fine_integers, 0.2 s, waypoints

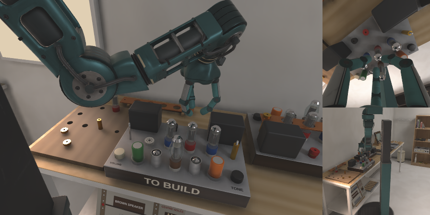R 182 -400 211, 1 0 -100, -100 -2 -1, 28, tips 0 -22 152, 19 11 152, -20 11 152. Base. Camera -251 -203 497, 83 -19 -52, -21 -98 2
18197,-39984,21142,-22431,21925,-106,2799,0,-2175,15227,1941,1120,15190,-1968,1136,15159,0,0,0

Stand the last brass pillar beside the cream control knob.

21451,-35402,20699,-22408,21890,-70,2322,0,-2121,15204,1887,1089,15213,-1866,1106,15189,0,0,-1
